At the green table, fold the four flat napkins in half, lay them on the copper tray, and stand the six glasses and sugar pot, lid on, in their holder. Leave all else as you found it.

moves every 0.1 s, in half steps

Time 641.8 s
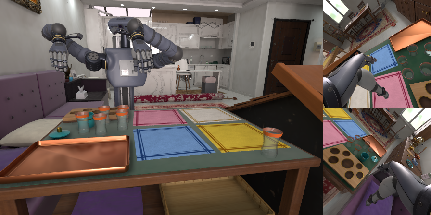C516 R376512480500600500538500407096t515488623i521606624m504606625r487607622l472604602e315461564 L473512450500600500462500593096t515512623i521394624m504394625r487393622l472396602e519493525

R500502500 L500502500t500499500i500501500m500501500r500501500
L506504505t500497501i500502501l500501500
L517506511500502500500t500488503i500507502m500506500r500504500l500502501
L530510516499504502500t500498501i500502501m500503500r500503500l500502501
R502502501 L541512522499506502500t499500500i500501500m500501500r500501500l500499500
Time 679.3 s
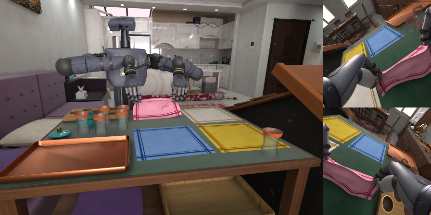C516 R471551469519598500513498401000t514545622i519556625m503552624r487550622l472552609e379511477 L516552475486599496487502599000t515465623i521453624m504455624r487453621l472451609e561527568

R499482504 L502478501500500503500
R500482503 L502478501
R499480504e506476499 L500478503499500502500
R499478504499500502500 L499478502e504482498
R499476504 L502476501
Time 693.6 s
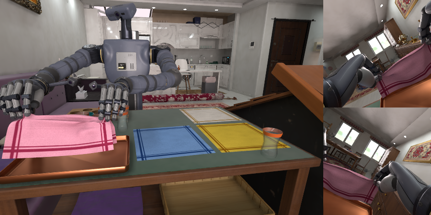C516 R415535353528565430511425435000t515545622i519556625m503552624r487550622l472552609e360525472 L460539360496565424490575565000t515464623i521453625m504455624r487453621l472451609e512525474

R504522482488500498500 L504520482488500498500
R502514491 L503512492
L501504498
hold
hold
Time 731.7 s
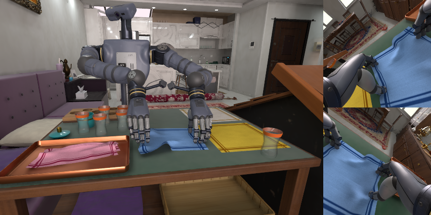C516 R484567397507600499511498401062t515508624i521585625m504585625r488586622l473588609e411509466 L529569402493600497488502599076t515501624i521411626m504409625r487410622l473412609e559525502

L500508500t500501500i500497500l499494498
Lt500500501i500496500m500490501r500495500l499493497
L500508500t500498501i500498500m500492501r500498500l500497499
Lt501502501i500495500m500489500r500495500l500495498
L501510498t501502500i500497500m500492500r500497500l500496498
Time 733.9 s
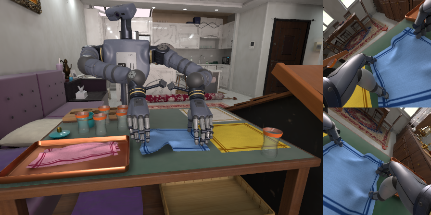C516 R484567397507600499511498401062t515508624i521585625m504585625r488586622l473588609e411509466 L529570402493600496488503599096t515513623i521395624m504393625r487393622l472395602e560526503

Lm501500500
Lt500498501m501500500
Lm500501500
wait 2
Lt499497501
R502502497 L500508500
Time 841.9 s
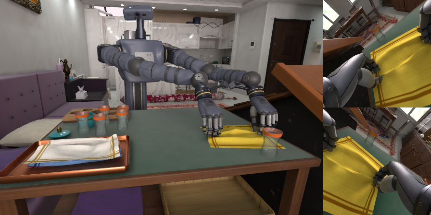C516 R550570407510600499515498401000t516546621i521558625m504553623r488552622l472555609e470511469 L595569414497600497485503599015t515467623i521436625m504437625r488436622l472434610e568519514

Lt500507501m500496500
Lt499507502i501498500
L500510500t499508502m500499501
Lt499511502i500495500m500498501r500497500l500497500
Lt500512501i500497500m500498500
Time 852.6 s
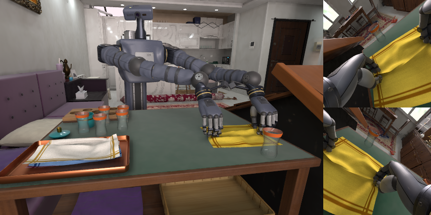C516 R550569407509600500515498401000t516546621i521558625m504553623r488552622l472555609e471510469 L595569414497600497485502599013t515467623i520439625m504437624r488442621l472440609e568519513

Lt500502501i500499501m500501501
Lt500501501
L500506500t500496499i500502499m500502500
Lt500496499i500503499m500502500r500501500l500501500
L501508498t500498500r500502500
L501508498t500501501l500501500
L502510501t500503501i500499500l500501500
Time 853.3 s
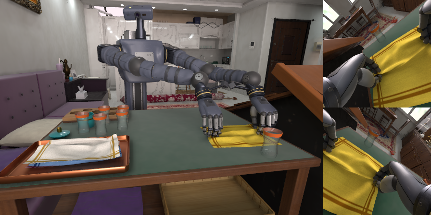C516 R550569407510600500515498401000t516546621i521558625m504553623r488552622l472555609e471510469 L595569414497600497485503599009t515464623i520441624m504439625r488444621l472442609e568519513

L502510501l500501500
Li501499501
hold
Lt500503501
hold
Lr500499500l500499500
Li500499500m500499500r500496500l500496500
Li500498500r500494500l500494500
Li499500500r500498500l500498500
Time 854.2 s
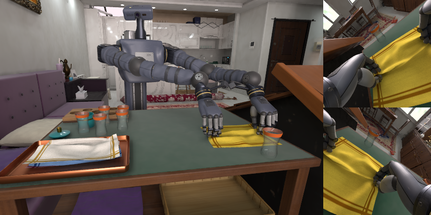C516 R550569407510600500515498401000t516546621i521558625m504553623r488552622l472555609e471510469 L595569414497600497485503599010t515465623i521440625m504439625r488441621l472439609e568519513

Lt500496499i499504499m500501500r500504500l500504500
Lt501488496i499508497m500503499
Lt502483494i500510497m500505499
hold
hold
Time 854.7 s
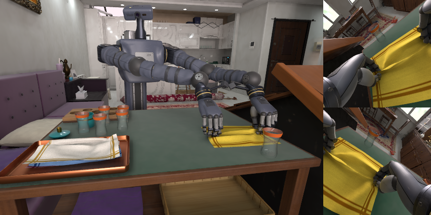C516 R550569407510600500515498401000t516546621i521558625m504553623r488552622l472555609e471510469 L595570414497600497485503599000t516458622i521444624m504442624r488445621l472443609e568519513

L500510500i499507498r500501500l500501500
Li499508497m500503499
Lt501488495r500501500l500501500
Li500509497r500501500l500501500
hold
hold
Lr500501500l500501500
Lm500502500
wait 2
Lt501487495
R500504500500500500500 L500508500
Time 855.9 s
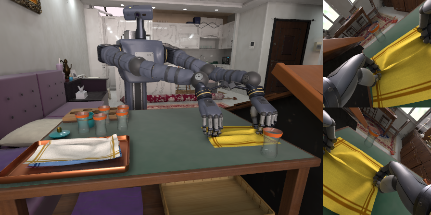C516 R550569407510600500515498401000t516546621i521558625m504553623r488552622l472555609e471510469 L595570414497600496485503599000t516458622i521444625m504445624r488447621l472445609e568519514

R498500499 L500504500
R497496498 L498500499i499510497m500502499r500501500
R497490498 L496494499l500501500
R496486499498500499500 L496488499t501487495
R494482501 L496484499m500502499
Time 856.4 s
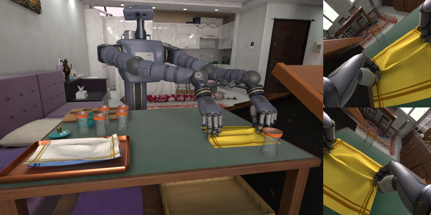C516 R550568407510600500515498401000t516546621i521558625m504553623r488552622l472555609e468510466 L595568414497600497485502599000t516458622i520444625m504446624r488448621l472446609e569519514

R494482498 L494482498i500511496
R494482498 L493482499t501486495r500501500
R491484498498500499500 L493480499
R488482498497500498500 L490480500497500500500l501501500
R486478499494498498500 L484476500494500501500m500503499
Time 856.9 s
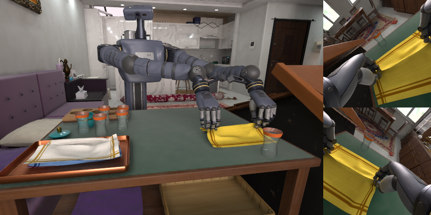C516 R547562407511599498515496401000t516546621i521558625m504553623r488552622l472555609e463508462 L593562413497600496485503599000t516457623i521443626m504446624r488449621l472446609e570519516

R483474499494498498500 L482476504492498501500
R483472499492498497500 L482474504492498501500i499512495
R481472498491498498500 L480472502492498501500t501486494
R480474499494498498500 L479472501493498499500r500501500
R480474499494496498500e465478480 L479474501493498499500
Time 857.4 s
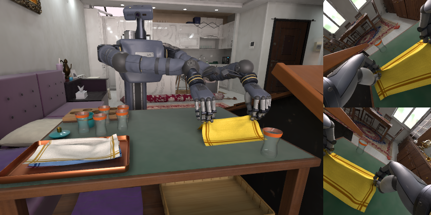C516 R543554406513599491517489402000t516546621i521558625m504553623r488552622l472555609e453505456 L587554414497599488483511598000t516457623i521443626m504446624r488449621l473447609e574522521

R481474498492496497500 L480474502492498501500
R481474498492498497500 L479474504492498501500
R478474498492498497500 L478474503492498501500
R475472496491496498500 L476472501492496501500
R472470493490494497500 L472470503490496500500
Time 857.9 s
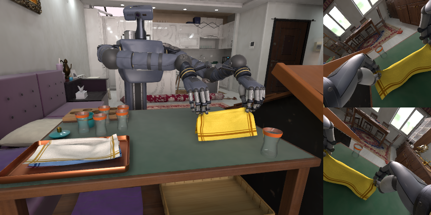C516 R538546405516597484519481404000t516546621i521558625m504553623r488552622l472555609e444501451 L582547414497598481481518597000t516456622i521443626m504446624r488450621l473447609e576525524

R469468491488492496500 L465468503486494499500
R466464488487490494500 L460464502486492499500
R464464487487490494500 L460462502484492500500e503500505
R462464487487490494500 L460466502484492500500
R463464489487490494500 L460466502486492499500
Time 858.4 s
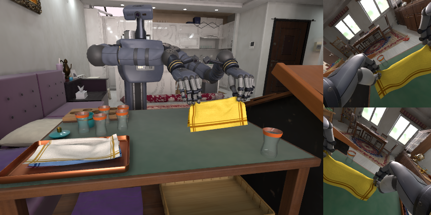C516 R528535401523593473526467409000t516546621i521558625m504553623r488552622l472555609e429498447 L571536414499594466474532591000t516456622i521443626m504446624r488450621l473447609e577527527

R466468488488492496500 L462466500486492499500
R469472488489492494500e455480495 L467470500487494500500
R475476490491494495500e461484497 L472478500490496500500e495504496
R481482492494494498500e473490499 L479484501493496499500
R488490496496496499500 L487490500
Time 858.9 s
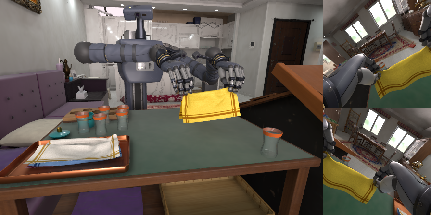C516 R520527398529589466531458415000t516546621i521558625m504553623r488552622l472555609e417495446 L563527414502590456469542585000t516456622i521443626m504446624r488450621l473447609e575529526

L494498501
hold
hold
hold
hold
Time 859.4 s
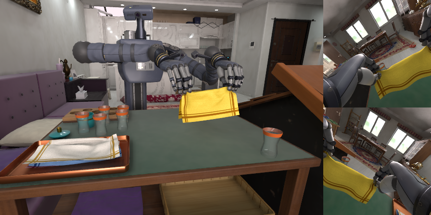C516 R520526398530589465531457416000t516546621i521558625m504553623r488552622l472555609e417495446 L562527414502590456469542585000t516456622i521443626m504446624r488450621l473447609e575529526

hold
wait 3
B500500499
B500500491
B500500477
R496502499 L496502499498500499500 B500500461
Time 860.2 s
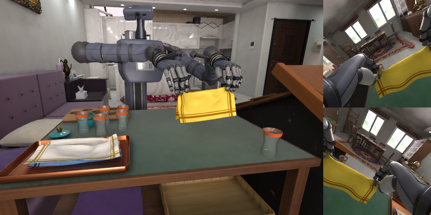C516 R517526397529589465530457415000t516546621i521558625m504553623r488552622l472555609e413495447 L560527412501590456471542586000t516456622i521443626m504446624r488450621l473447609e574529522

L492502497 B500500448
R494502498 B500500438
B500500433
R497502500 B500500432
L499500502 B500500436
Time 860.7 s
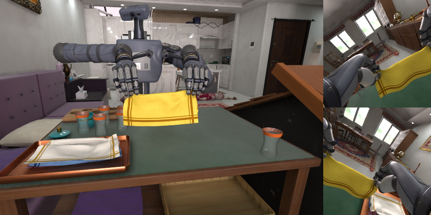C516 R472527388519589459508457410000t516546621i521558625m504553623r488552622l472555609e386495462 L517527392491590457493543590000t516456622i521443626m504446624r488450621l473447609e560529497

B500500443
B500500454
R504502501 L503502500 B500500468
L506502499 B500500484
R507500501 L507502501
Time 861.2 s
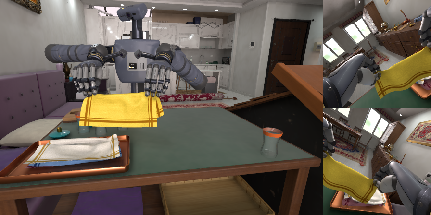C516 R444527389513589456494457410000t516546621i521558625m504553623r488552622l472555609e370495475 L489527385485590458507543590000t516456622i521443626m504446624r488450621l473447609e548529482

hold
hold
hold
hold
hold
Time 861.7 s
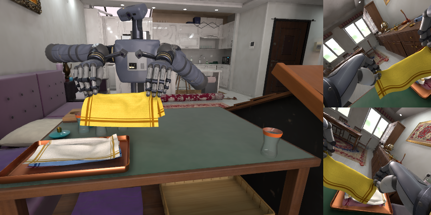C516 R445526389513589456494457410000t516546621i521558625m504553623r488552622l472555609e371495474 L490527386485590458507543590000t516456622i521443626m504446624r488450621l473447609e548529483

hold
hold
hold
hold
R497504495497498500500 L495504496497500500500
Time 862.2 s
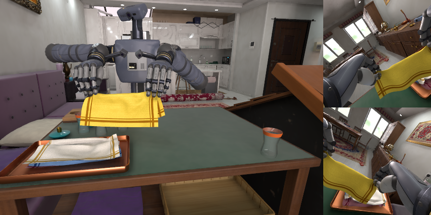C516 R445526389513589456494457410000t516546621i521558625m504553623r488552622l472555609e371495474 L490527386485590458507543590000t516456622i521443626m504446624r488450621l473447609e548529483

R490506487496498499500 L489506491496498499500
R482508481496498499500 L483508486494496501500
R477508477493496499500 L478508483492496501500
R476510473490494500500 L475510480490496500500
R475512467488494498500 L475512477488494498500
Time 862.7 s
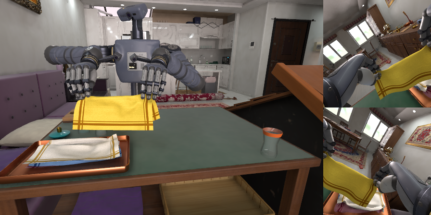C516 R441528383515586451497451413000t516546621i521558625m504553623r488552622l472555609e368498476 L486528381486587452504549587000t516456622i521443626m504446624r488450621l473447609e543531482

R473512466488494498500 L471512475487494500500
R470512466488494498500 L471514475489494501500
R470510466487494500500 L471514475488494498500
R473512466487494500500e493506505 L470512476488494498500
R473510466488496498500 L470512476487494500500
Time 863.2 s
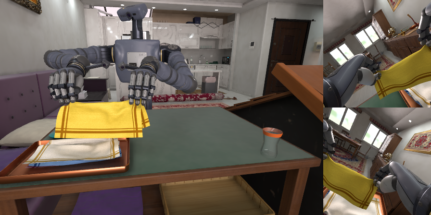C516 R433530373518580443502442419000t516546621i521558625m504553623r488552622l472555609e366502477 L478531374489581442500558581000t516456622i521443626m504446624r488450621l473447609e533534480

R472510465488496498500 L473514476487494500500
R472512465488494498500 L473514476489494501500
R473510466488494498500 L471512475489494501500
R473512466488494498500 L471512475487494500500
R473510466488494498500 L471512475488494498500
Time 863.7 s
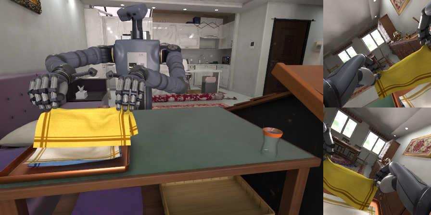C516 R425532363523573436505433426000t516546621i521558625m504553623r488552622l472555609e367508477 L470534366493574433495567574000t516456622i521443626m504446624r488450621l473447609e521535479

R472512468487494500500 L471512475488494498500
R470512466487494500500 L471512475487494500500
R472512465488496498500 L471514475489494501500e463474489
R473510466488496498500 L472512478489496501500e468468485
R476510469488494498500 L476510479490496500500e466468488
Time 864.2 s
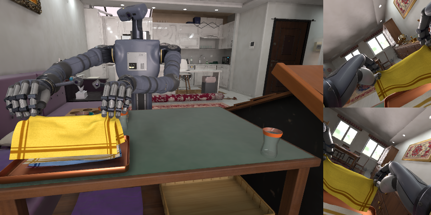C516 R418535353527566430509426434000t516546621i521558625m504553623r488552622l472555609e374517477 L462537359497566425492575566000t516456622i521443626m504446624r488450621l473447609e510530477

R478510473490496500500 L476510481490496500500e463466489
R483508479493498499500 L482508484493496499500e465468493
R488506486496498499500 L490506490496496499500e474476495
R495504493 L495504496497498500500
R498502499497500500500 L498502499
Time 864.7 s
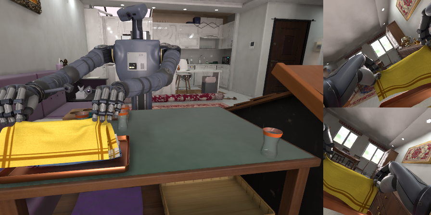C516 R414536348529562427510422438000t516546621i521558625m504553623r488552622l472555609e383521475 L458538355499561421490578561000t516456622i521443626m504446624r488450621l473447609e502524475

hold
hold
hold
hold
hold
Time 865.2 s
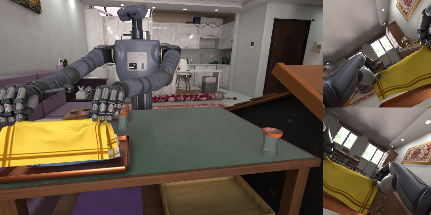C516 R414536348529561427510422439000t516546621i521558625m504553623r488552622l472555609e383522475 L458538355499562421490578561000t516456622i521443626m504446624r488450621l473447609e502524475

hold
hold
hold
hold
hold
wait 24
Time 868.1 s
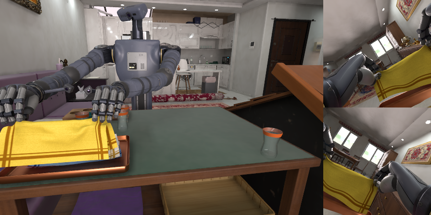C516 R414536348529561427510422439000t516546621i521558625m504553623r488552622l472555609e383522475 L458538355499562421490578561000t516456622i521443626m504446624r488450621l473447609e502524475

R500506497 L500506500
R500510497 L501510498
R501514498 L500516497e497490498
R498518499502500501500 L500518497e498488496
R498520499 L500522500502500501500e497494498
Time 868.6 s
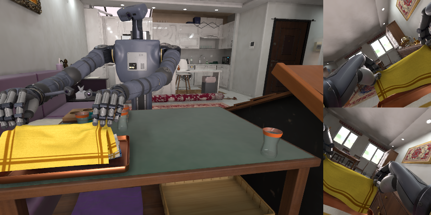C516 R414539347529562427511422438000t516546621i521558625m504553623r488552622l472555609e385523475 L458541355499561421490578561000t516456622i521443626m504446624r488450621l473447609e501523475

R500520500 L500524500e496496502
R502522504503502500500 L500524503503500500500
R498522506504502501500 L499522507504500501500
R497518510506500502500 L497518513507500501500e520504498
R499518514507500501500 L496514515507500501500e525502497
